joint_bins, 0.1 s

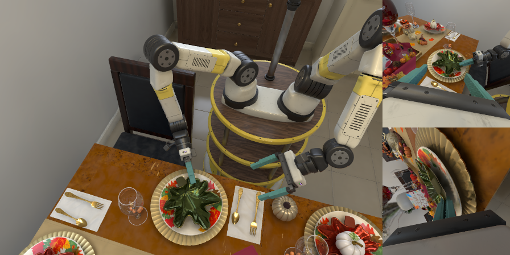R joints 48 50 5 133 110 53 -93, 522 -245 40, 72 48 -50, -51 -11 -85, 3. L joints 0 21 -5 127 77 44 38, 554 0 247, 29 -74 -60, -94 -33 -5, 110. Camera 980 -118 1043, -58 -17 -79, -28 96 0

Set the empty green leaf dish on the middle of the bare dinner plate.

128 128 128 128 128 128 128 50 128 128 128 128 128 128 128 255
